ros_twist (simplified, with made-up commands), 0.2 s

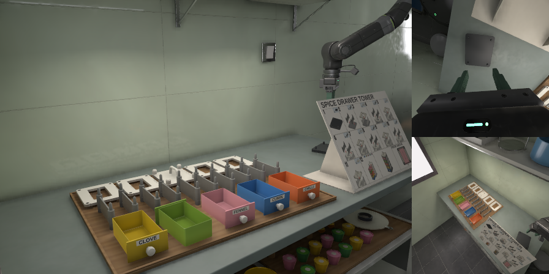R 464 -350 196, 0 1 -100, 93 38 0, 56. Base. Camera 1729 382 410, -61 -76 -24, -77 63 -3

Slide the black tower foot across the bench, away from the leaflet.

twist: {linear: {x: -0.006, y: -0.130, z: -0.181}, angular: {x: -0.03, y: -0.01, z: -0.49}}
gripper: {position: 0.056}
cmd_vel: {linear: {x: 0.000, y: 0.000}, angular: {z: 0.00}}
